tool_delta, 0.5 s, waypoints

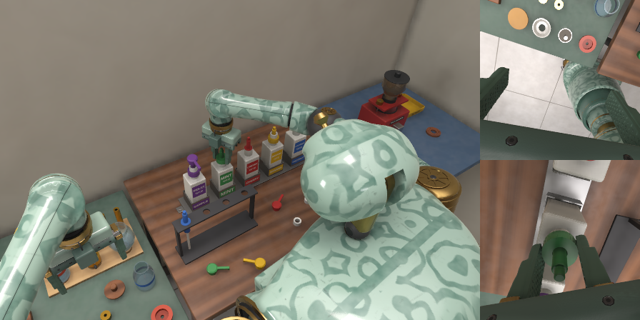R -43 828 840, 0 100 0, 86 0 -51, 36. L -273 664 361, 0 100 0, 79 0 61, 110. Base. Camera 993, 1 71 71, 100 -2 0

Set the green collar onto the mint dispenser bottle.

R499500504500500500520 L501500500 B500500500
